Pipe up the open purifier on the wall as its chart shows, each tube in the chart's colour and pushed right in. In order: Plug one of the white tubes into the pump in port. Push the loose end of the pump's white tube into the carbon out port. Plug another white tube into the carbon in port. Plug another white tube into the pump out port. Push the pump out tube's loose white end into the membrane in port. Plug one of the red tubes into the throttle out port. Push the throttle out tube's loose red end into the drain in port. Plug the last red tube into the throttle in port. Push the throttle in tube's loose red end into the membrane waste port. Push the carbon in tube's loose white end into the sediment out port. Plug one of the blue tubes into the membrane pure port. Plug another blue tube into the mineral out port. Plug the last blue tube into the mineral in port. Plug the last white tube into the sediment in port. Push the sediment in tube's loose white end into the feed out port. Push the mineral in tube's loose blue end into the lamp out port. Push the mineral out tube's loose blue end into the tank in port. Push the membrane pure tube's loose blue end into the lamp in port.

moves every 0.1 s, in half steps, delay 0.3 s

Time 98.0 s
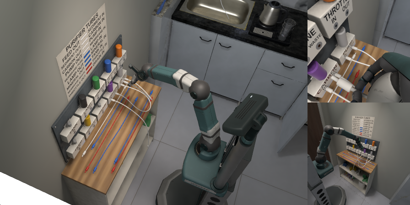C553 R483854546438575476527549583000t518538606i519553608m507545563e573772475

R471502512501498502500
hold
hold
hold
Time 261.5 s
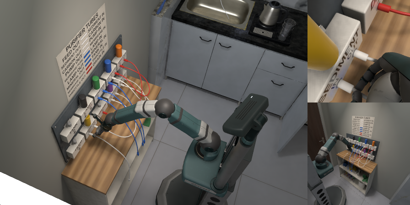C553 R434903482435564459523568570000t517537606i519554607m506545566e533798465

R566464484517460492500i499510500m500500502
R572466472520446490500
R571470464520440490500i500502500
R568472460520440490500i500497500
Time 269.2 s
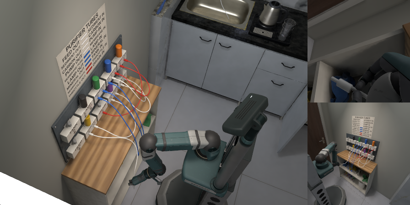C553 R495964435465591523416480450000t518538607i519552608m507545563e516835438

R490398467464544467500
R486406476465546472500
R482416484467550475500
R480426490467552478500
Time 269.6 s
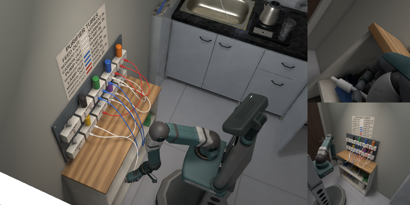C553 R494942427492600500402492480000t518538607i519552608m507545563e528803437

R476432496470554481500
R474438503470554485500
R473444508472556487500
R473448514471556489500
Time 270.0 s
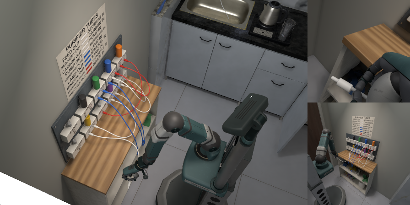C553 R492923422506597475402510516000t518538607i519552608m507545563e543786439

R471452518473558491500
R470458521471558492500
R469460522472558494500
R467460523472556494500
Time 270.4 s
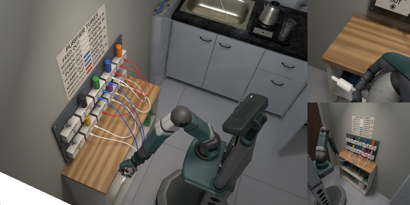C553 R486910422500588452418527550000t518538607i519552608m507545563e551779442

R466464524471558495500
R459468529472558497500
R453474531472558497500
R442482536473558495500
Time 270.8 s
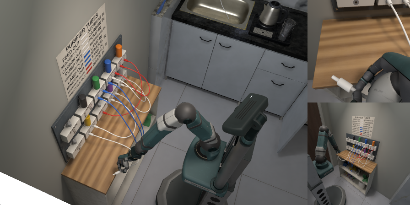C553 R478901425481577439446544572000t518538607i519552608m507545563e555776444

R432494540475558497500
R420510547476554499500
R411522549480548500500
R409530549483542501500
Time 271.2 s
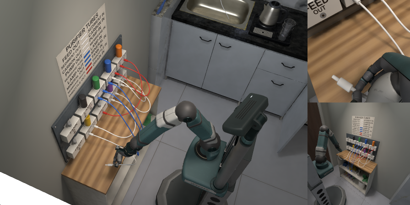C553 R467895431456565437481561577000t518538607i519552608m507545563e555777446

R411534549484538500500
R422528543490528500500
R434516536494518502500
R444508529498510501500
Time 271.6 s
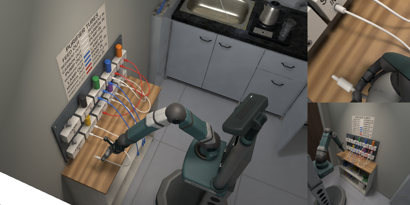C553 R448898441436556448508573568000t518538607i519552608m507545563e543785448

R453504524500506500500
R473502514
hold
R501498502
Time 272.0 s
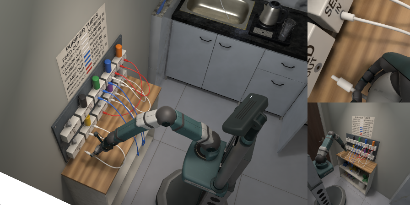C553 R433903449428553455518577561000t518538607i519552608m507545563e533795451

hold
hold
hold
hold
